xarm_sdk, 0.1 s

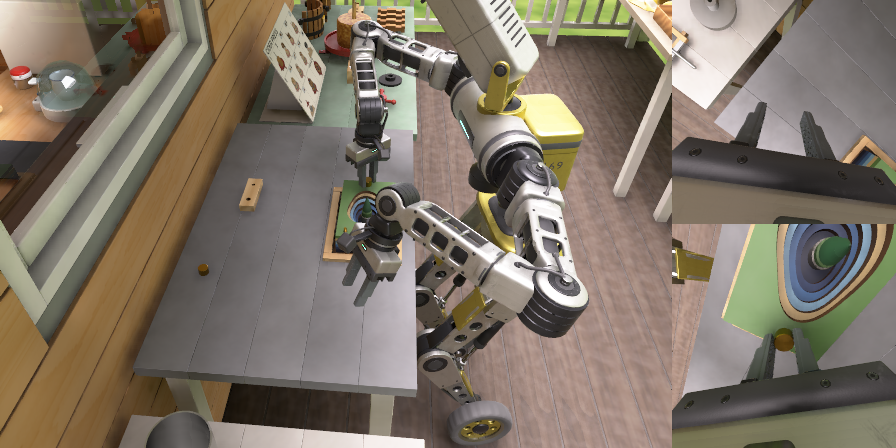R 310 -122 79, 0 0 -100, 85 52 0, 24. L 396 332 169, 36 11 -93, 30 -95 0, 45. Base. Camera 480 1007 956, -5 -74 -67, -100 9 -2
right.set_servo_cartesian([309.9, -122.3, 78.8, -179.9, -0.1, 121.4])
right.set_gripper_position(187)
left.set_servo_cartesian([396.5, 331.8, 169.4, 179.9, -22.1, 17.5])
left.set_gripper_position(347)
base.move(0.0, 0.0, 0.0)

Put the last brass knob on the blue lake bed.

right.set_servo_cartesian([309.9, -122.3, 78.8, -179.9, -0.1, 91.8])
right.set_gripper_position(126)
left.set_servo_cartesian([396.3, 331.7, 169.7, 179.9, -22.2, 17.5])
